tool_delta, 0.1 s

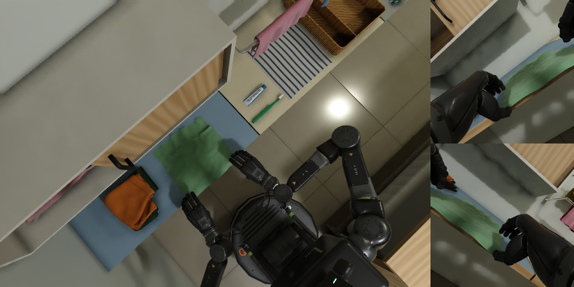R 88 1149 60, -49 77 41, -59 -64 49, 43, tips 15 18 124, 21 76 125, 4 76 125, -13 76 122, -28 78 109. L -78 1153 -86, -37 77 52, 44 64 -63, 43, tips 15 -18 125, 21 -76 126, 4 -76 126, -13 -76 121, -27 -78 109. Base. Camera 1179, 0 99 12, 100 0 0

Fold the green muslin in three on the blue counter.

R500492513498500500501t500499500i500500500m500500500r500500500l500499500 L500508513502500500501t500500500i500500500m500501500r500500500l500500500 B500500500
